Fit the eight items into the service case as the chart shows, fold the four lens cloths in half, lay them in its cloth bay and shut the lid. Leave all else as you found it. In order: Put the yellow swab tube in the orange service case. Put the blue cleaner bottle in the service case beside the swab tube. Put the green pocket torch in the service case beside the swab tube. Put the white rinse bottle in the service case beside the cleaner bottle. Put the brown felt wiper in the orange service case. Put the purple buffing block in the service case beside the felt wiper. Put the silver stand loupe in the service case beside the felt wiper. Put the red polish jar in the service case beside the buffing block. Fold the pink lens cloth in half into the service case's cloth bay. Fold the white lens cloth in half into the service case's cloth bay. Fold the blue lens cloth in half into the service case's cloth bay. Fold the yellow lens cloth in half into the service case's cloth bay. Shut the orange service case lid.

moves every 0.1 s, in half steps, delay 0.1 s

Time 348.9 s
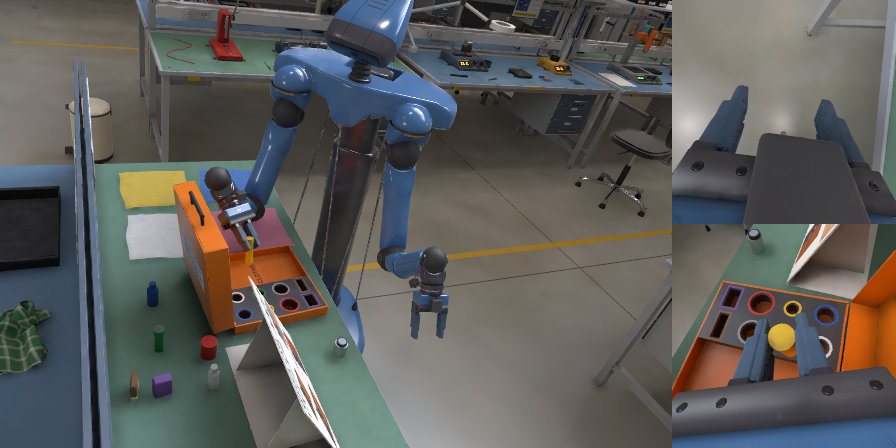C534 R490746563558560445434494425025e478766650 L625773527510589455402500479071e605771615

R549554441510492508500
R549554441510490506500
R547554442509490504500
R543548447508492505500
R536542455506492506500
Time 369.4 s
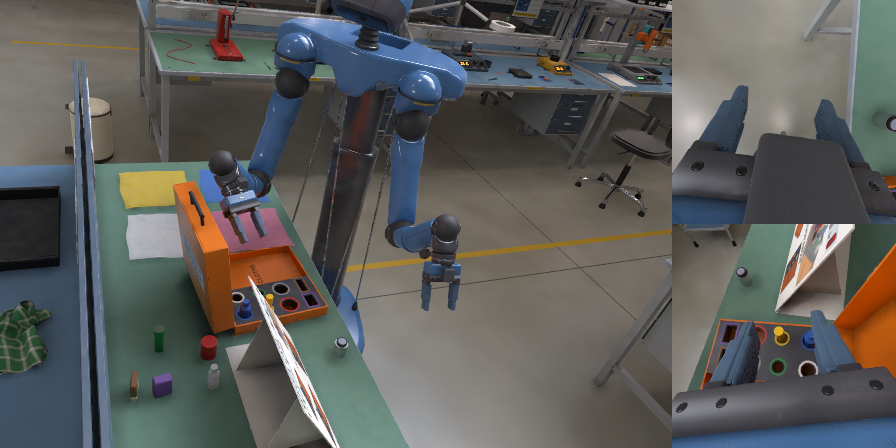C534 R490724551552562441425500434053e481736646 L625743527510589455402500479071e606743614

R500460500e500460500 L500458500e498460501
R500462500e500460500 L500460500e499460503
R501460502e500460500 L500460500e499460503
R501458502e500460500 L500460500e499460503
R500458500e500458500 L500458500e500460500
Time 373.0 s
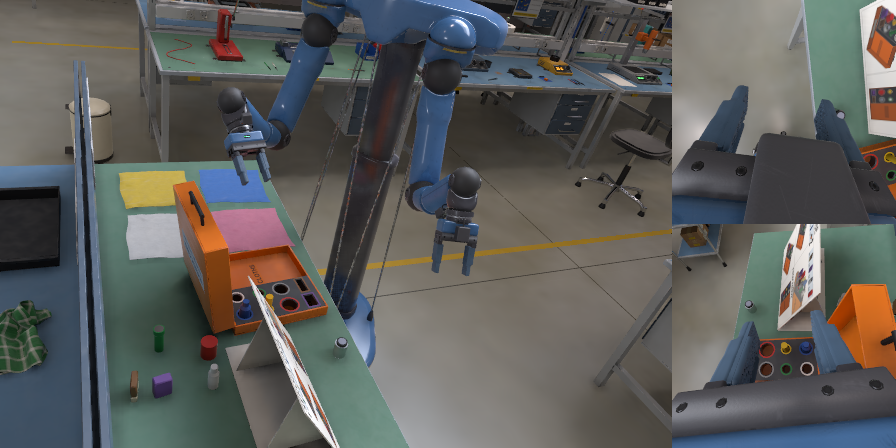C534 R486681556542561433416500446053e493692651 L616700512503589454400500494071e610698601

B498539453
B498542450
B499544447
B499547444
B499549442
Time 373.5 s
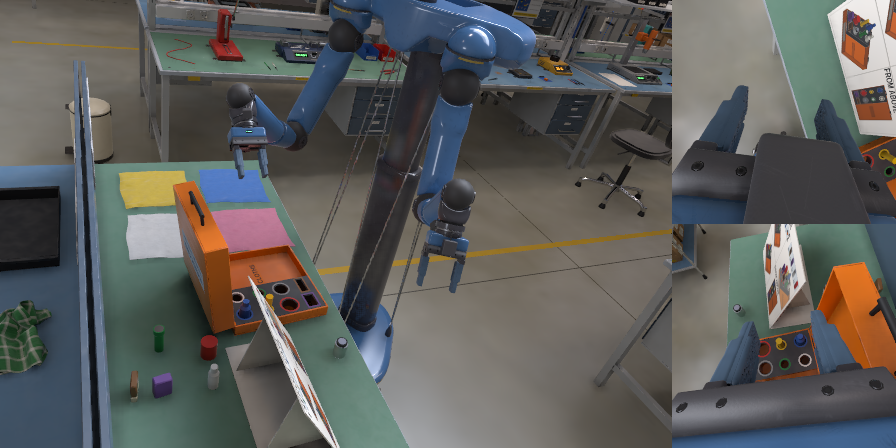C534 R483681562529561427407500463053e507692655 L603700495494589454401500513071e613698583

B498551440
B499553438
B499554436
B499556434
B499556433
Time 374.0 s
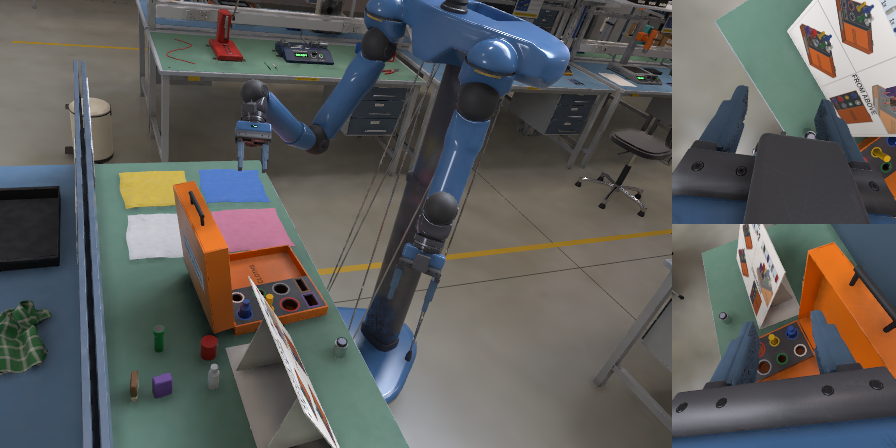C534 R481681570511561422401500485053e526692655 L582700477483589457406500535071e613698561

B499557432
B499558432
B499558431
B499558431
B499558431
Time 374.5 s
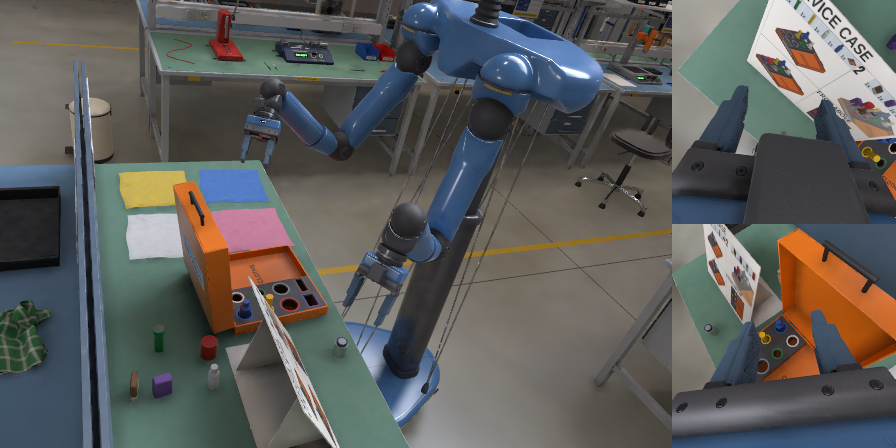C534 R481681580491561422401500512053e547692650 L554700464473589462419500559071e606698536

B499558431
B499557432
B499556433
B499556434
B499555436
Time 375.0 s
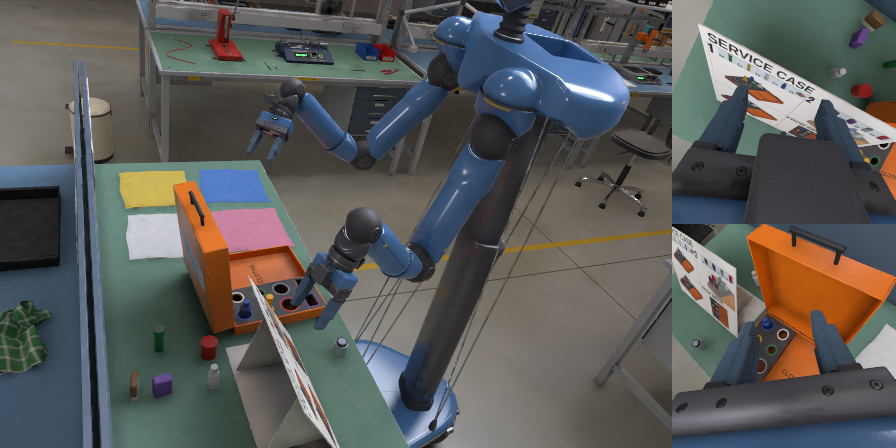C534 R484681589471561427407500537053e565692640 L524700458464589471437500578071e593698515

B499553438
L500500500 B499550440
B499549441
B498547443
B498545447
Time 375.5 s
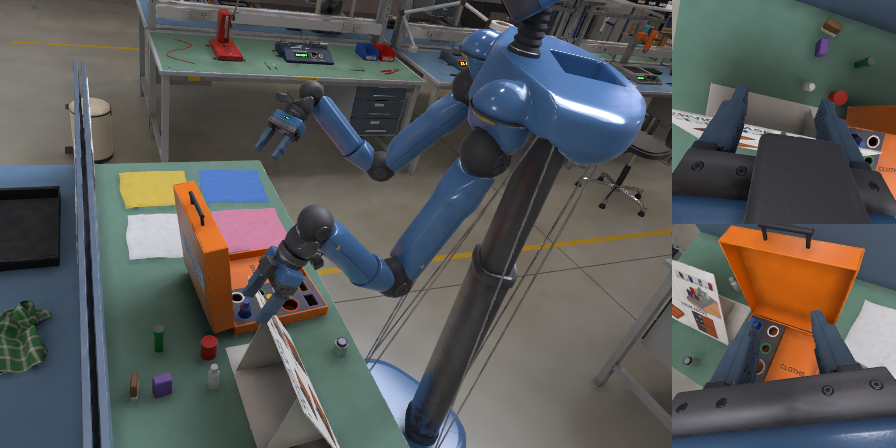C534 R488681596454562436419500558053e579692627 L496700460458589480457500590071e576698499

B498542450
B499540453
B499537456
B499534460
B498531463
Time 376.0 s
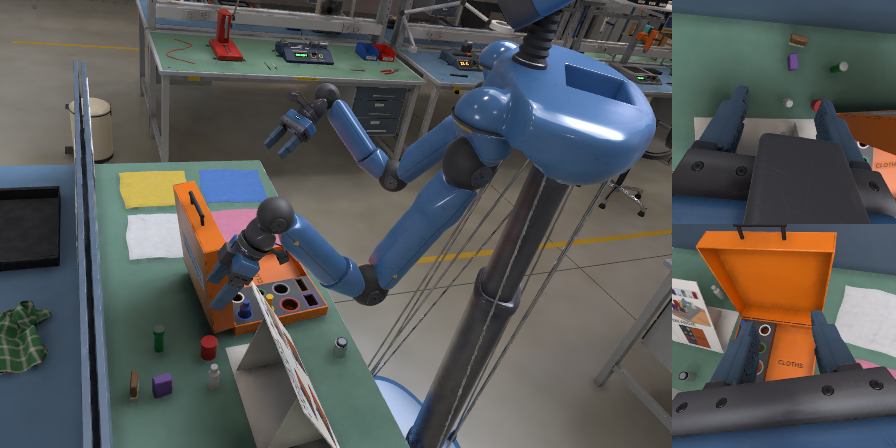C534 R493681602443561446431500572053e588692614 L474700466455589489475500597071e561698489

B498528467
B499524471
B499521475
B499517479
B499514483
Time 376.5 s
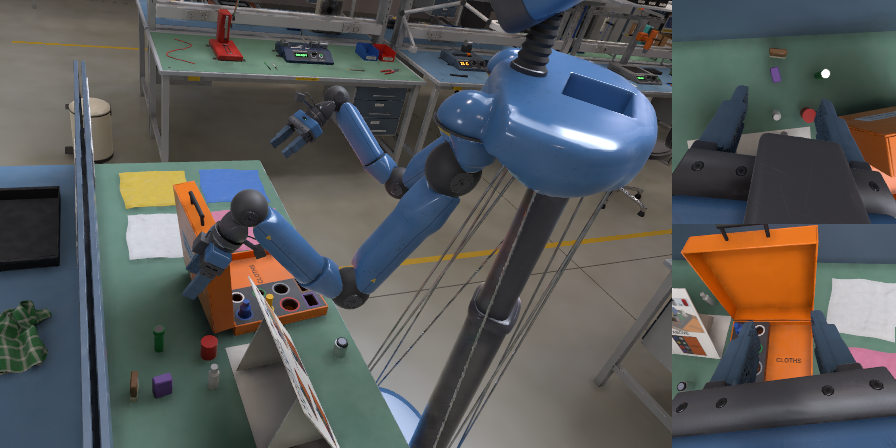C534 R496681605437562453440500580053e592692605 L461700472454589494487500599071e550698484

B499510487
B499507492
B500503496
hold
hold
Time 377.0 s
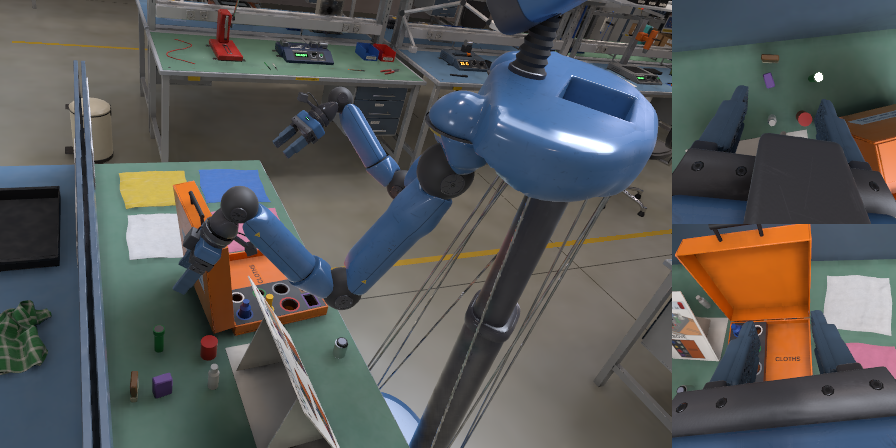C534 R497681606435562456444500583053e593692602 L457700475454589496491500600071e546698483

hold
hold
hold
hold
E512502
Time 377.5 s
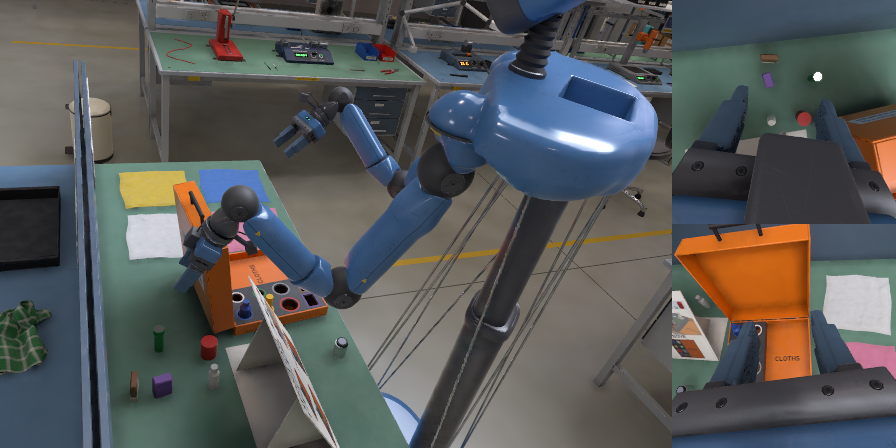C534 R498681606435561456444500583053e593692602 L457700476454589496491500600071e546698483

E539508
E572515
E597521
E604522
E590519
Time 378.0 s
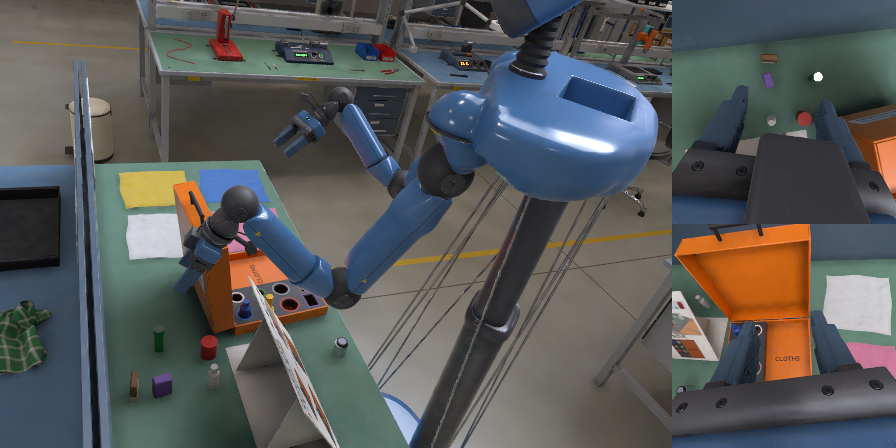C534 R498681606435561456444500583053e593692602 L457700475454589496491500600071e546698483

E559512
hold
hold
hold
hold
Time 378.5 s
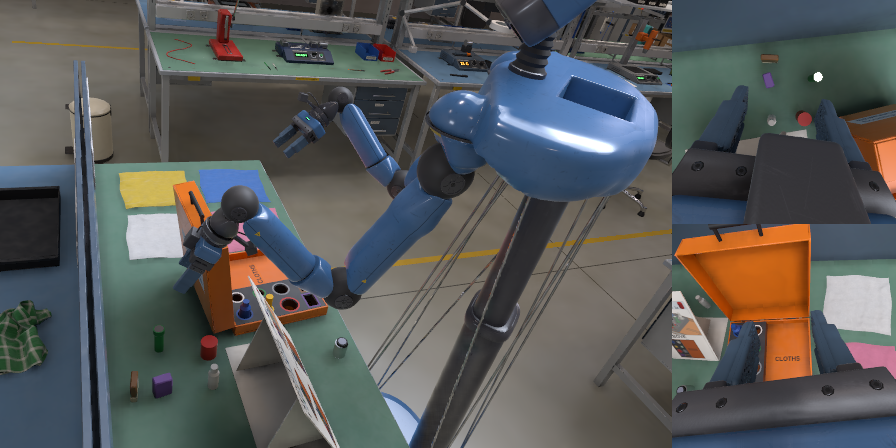C534 R498681606435562456444500583053e593692602 L457700475454589496491500600071e546698483

hold
hold
L498508502500502500500
L495520508500506498497
L489538515500514498500
L486556521500520498500
